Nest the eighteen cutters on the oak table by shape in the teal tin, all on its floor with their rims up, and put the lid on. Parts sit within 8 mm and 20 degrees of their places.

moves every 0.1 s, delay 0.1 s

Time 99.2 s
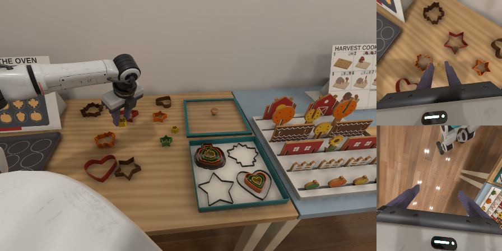C540 R610549214500600500473500596128e609516147 L441608391467590529565500576036e404537325 E540540

L564501486500514500500e527504518
L564500486500514500500e530507518
L563501485499514500500e534506518
L564500487500514499500
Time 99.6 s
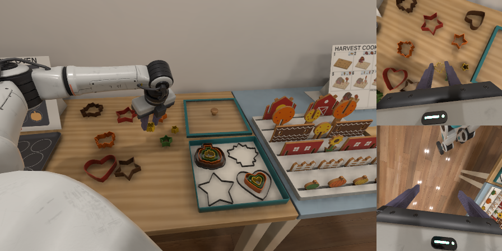C540 R610549214500600500473500596128e609516147 L469608385474590535580500560036e416540333 E540540

L564500486500514499500
L564500486500514500500
L564500486500514500500
L564500486500515499500
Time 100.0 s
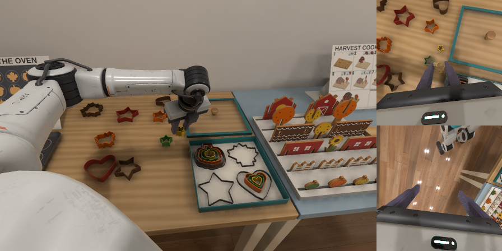C540 R610549214500600500473500596128e609516147 L498608379482590539591500542036e433543340 E540540

L564500487500515499500e545501505
L564500487500514499500e548500502
L564500486500514499500e548500499
L563500486500514499500
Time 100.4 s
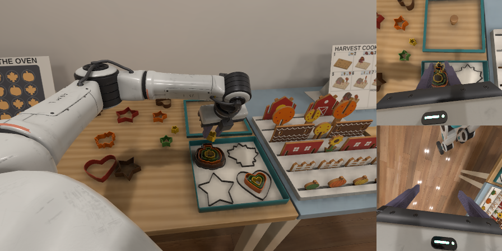C540 R610550214500600500473500596128e609516147 L526609373491590542598500521036e455544342 E540540

L558500487500514499500
L551502489501512499500
L534508493501508499500
L518515496500504499500
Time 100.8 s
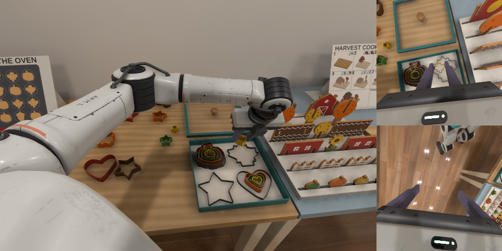C540 R610549214500600500473500596128e609516147 L550609367499590543600500502036e474544339 E540540

L506515499
L501510500
L499505500500500500500
hold
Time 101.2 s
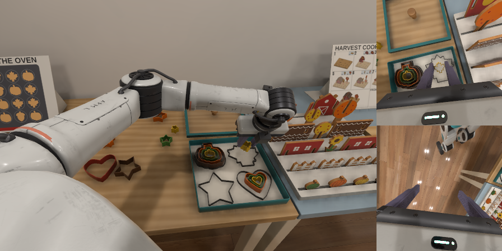C540 R610549214500600500473500596128e609516147 L553614367501590543600499500036e478547338 E540540

hold
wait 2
L500502500
L499504500500501500500
L499506500
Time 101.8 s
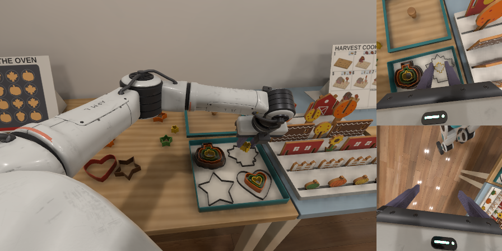C540 R610549214500600500473500596128e609516147 L553615367500590543600500500036e478547338 E540540

L500508500
L500510500
L500511500
L500510500
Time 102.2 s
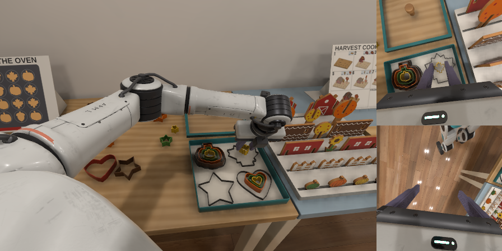C540 R610549214500600500473500596128e609516147 L553619367501590543600500499036e478549337 E540540

L500509500
L500507500
L500505500
hold
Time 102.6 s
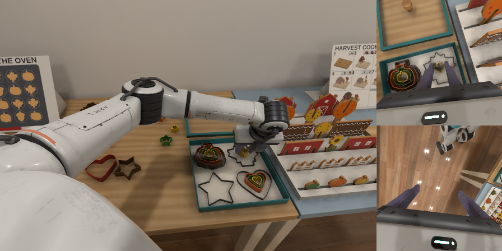C540 R610549214500600500473500596128e609516147 L553622367501590543600500499036e478551337 E540540

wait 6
L500502500500500500535
hold
hold
hold
hold
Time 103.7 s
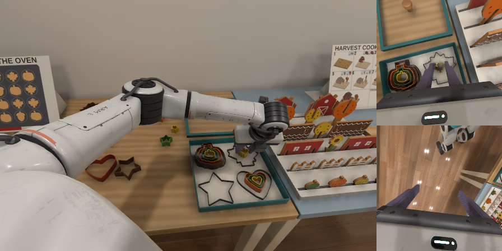C540 R610549214500600500473500596128e609516147 L553623367501590543600500499046e478551337 E540540

hold
hold
hold
L500497500
L500493500
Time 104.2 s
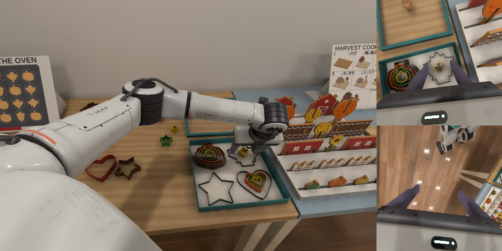C540 R610549214500600500473500596128e609516147 L553623367501590543600500499071e478551337 E540540

L500484500
L499474500
L490474497499502501500
L477482492498504502500
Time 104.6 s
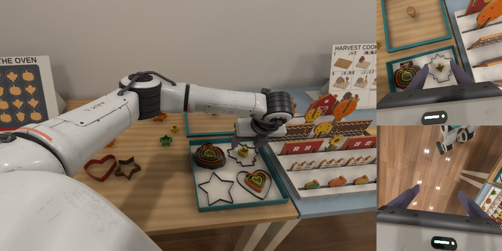C540 R610549214500600500473500596128e609516147 L552614366501590543600500499071e477548338 E540540

L462490487496506503500
L448496482495509504500
L440500479494511505500
L437502478493511505500
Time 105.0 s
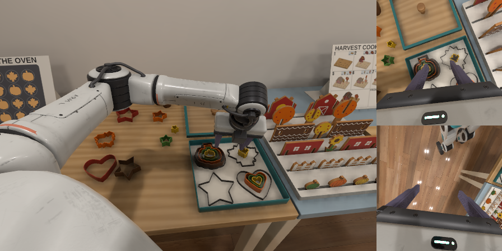C540 R610549214500600500473500596128e609516147 L533610360502592538599504487071e461545342 E540540

L437502478493511505500e440491496
L437501478493512505500
L437501478493512505500
L436501478493512505500
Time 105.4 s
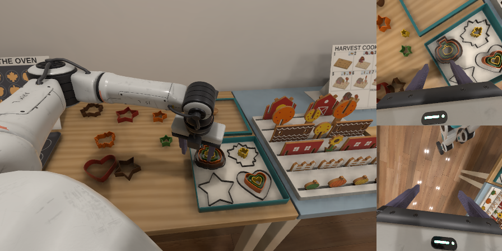C540 R610549214500600500473500596128e609516147 L506611350502596529595508469071e434542340 E540540

L437501478493512504500
L437501478493512504500
L436501477493512504500
L437500478493512503500
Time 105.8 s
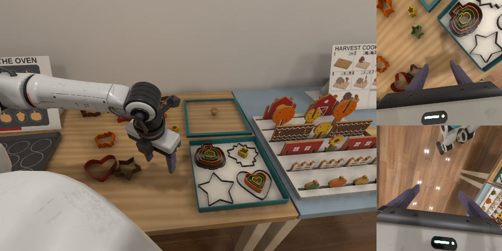C540 R610549214500600500473500596128e609516147 L478611341501598520587509451071e406537327 E540540

L437500478493512502500
L437501478494512502500e458482432
L437501478494512502500e468485429
L438500478493512502500e477484430
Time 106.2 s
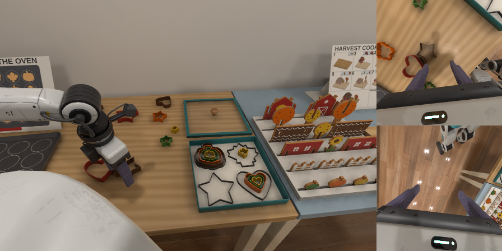C540 R610550214500600500473500596128e609516147 L450611331501599510576506435071e383529299 E540540

L440500479494511502500e487484435
L445500481495511501500e495485444
L457500485495509501500e499490462
L474500492497505501500
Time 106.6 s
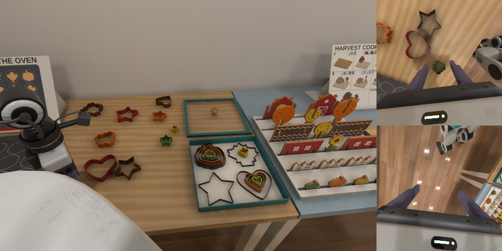C540 R610549214500600500473500596128e609516147 L425611322501600502564501423071e376522270 E540540

L488505497499502501500
L496513499
L500515500
L500512500
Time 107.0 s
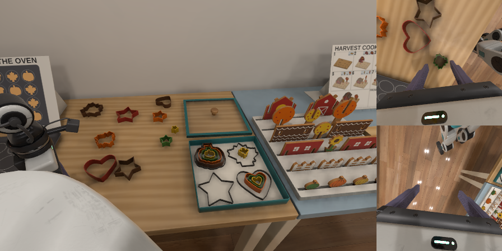C540 R610549214500600500473500596128e609516147 L420615321501600500561500421071e376521265 E540540

L500508500
hold
hold
hold
L501503498
